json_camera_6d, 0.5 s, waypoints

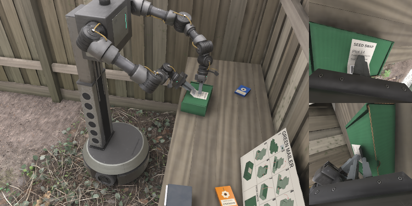R 239 -89 1722, 81 58 10, -47 55 69, 12. L 293 -71 1720, -9 94 32, -31 28 -91, 0. Base. Camera 1948, 1 -76 -65
{"right": {"position": [0.239, -0.089, 1.722], "rotation": [-0.342, 0.607, -0.718, -0.475, 0.547, 0.689], "gripper": 0.012}, "left": {"position": [0.293, -0.071, 1.720], "rotation": [0.945, 0.187, -0.269, -0.314, 0.282, -0.907], "gripper": 0.000}, "base": [0.000, 0.000, 0.000]}

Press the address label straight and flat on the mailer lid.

{"right": {"position": [0.215, -0.109, 1.710], "rotation": [-0.341, 0.607, -0.718, -0.474, 0.548, 0.689], "gripper": 0.019}, "left": {"position": [0.293, -0.066, 1.724], "rotation": [0.944, 0.189, -0.269, -0.315, 0.280, -0.907], "gripper": 0.000}, "base": [0.000, 0.000, 0.000]}
